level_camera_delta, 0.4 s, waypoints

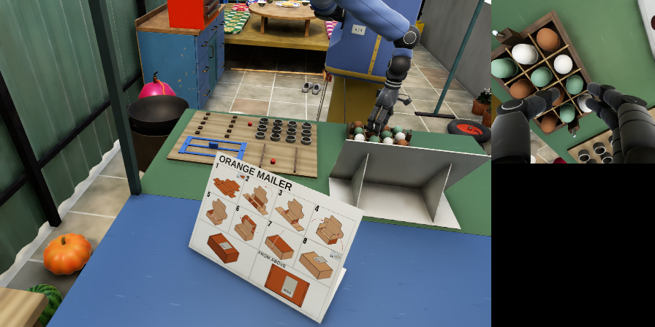R 576 672 1212, -4 100 -3, -70 -5 -71, 47, tips 0 -35 177, 15 34 178, -15 34 178. Base. Camera 1604, 2 59 81, 100 -3 0

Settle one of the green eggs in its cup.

R495512497503492495500t500500500i500500500m500500500 B500500500
